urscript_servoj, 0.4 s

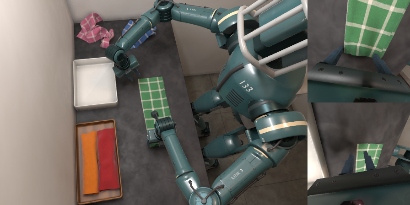R joints 74 38 -83 81 93 -101 115, 452 -220 66, -38 0 -93, -88 -31 36, 30. L joints 83 34 -106 112 -104 74 -8, 379 104 25, 0 1 -100, -100 -1 -1, 91. Torso joints 325. Camera 511 372 1063, -12 -40 -91, -99 15 6
servoj([1.2875, 0.6666, -1.4502, 1.4058, 1.6175, -1.7686, 2.0034]) # right
rq_move(185) # right
servoj([1.4410, 0.5856, -1.8476, 1.9572, -1.8161, 1.2978, -0.1428]) # left
rq_move(45) # left
set_torso([0.325])

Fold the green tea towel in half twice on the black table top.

servoj([1.4454, 0.5880, -1.8455, 1.9783, -1.8163, 1.3055, -0.1259]) # left
rq_move(73) # left
